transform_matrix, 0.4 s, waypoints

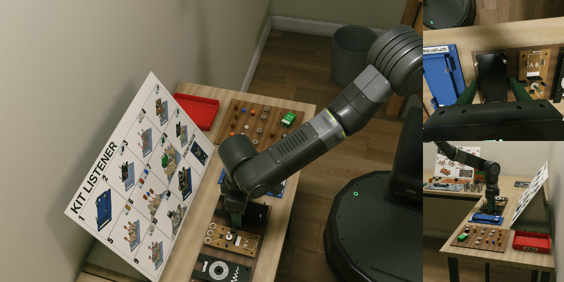R 466 -467 20, 0 0 -100, 99 11 0, 72. Camera 978 -239 995, -55 -31 -78, -41 91 -8
matrix: -0.107 0.994 -0.001 0.466 0.994 0.107 0.000 -0.467 0.000 -0.001 -1.000 0.020; gripper: 0.072

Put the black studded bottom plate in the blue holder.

matrix: -0.107 0.994 -0.004 0.466 0.994 0.107 0.002 -0.467 0.003 -0.003 -1.000 0.020; gripper: 0.047
